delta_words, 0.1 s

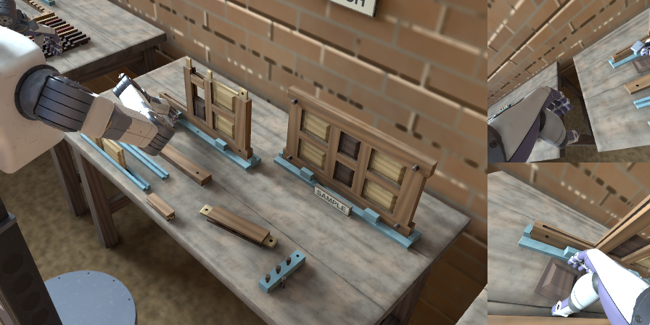R -302 1074 1440, -6 99 11, 88 0 47, 87, tips 15 -4 125, 21 98 126, 4 98 126, -12 98 122, -27 95 107. L -662 845 1512, 0 100 0, -54 0 -84, 40, tips 15 -19 124, 21 -74 125, 4 -74 126, -13 -75 122, -27 -77 109. Base. Camera 1098, 0 66 75, 100 -1 0

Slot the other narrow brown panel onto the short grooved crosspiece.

R right 1 down 7 away 1 tipaway 1 close 1t500500500i500500500m500499500r500500500l499503499 L right 0 close 1t500500500i500500500m500500500r500500500l500500500 B500500500
